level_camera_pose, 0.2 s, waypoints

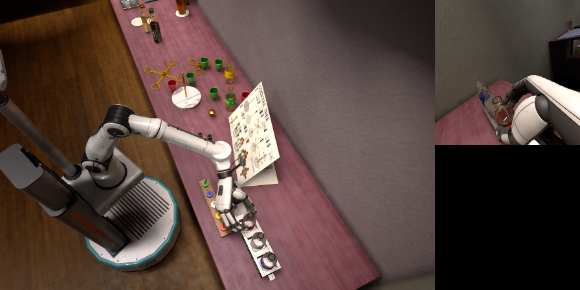R 112 1126 349, 67 60 -44, -54 0 -84, 58, tips 21 27 177, 34 106 178, 10 107 178, -14 60 81, -31 58 73. Base. Camera 1235, -1 85 53, 100 1 0
R528782337567560456446500416058t500500500i500500500m500500500r500500500l500500500 B500500500

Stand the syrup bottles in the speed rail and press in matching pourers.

R528781337567560456445500416060t500499500i499501500m499500500r500498506l501498507
